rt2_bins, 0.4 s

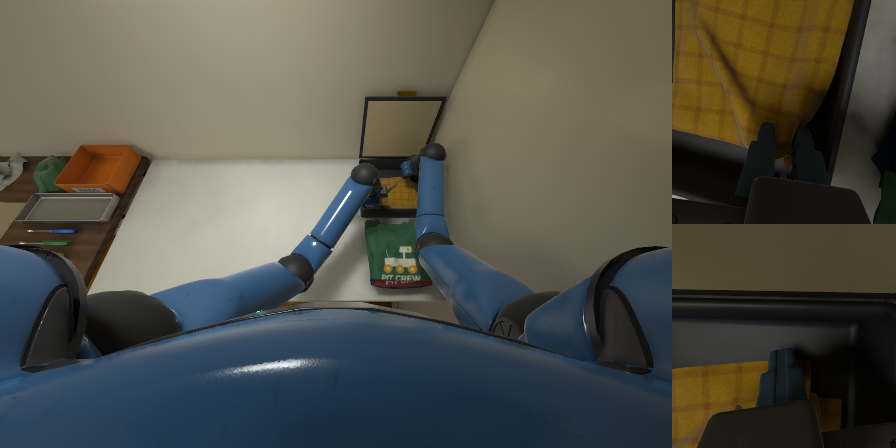R 693 -284 22, 40 7 -91, 21 -98 1, 0. L 541 -151 56, 23 -33 -92, -97 -1 -24, 18. Base. Head 0 63. Camera 93 0 752, 46 0 -89, 0 -100 0

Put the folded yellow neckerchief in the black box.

0 128 128 128 128 128 128 255 131 127 129 128 128 128 206 128 128 128 128 128
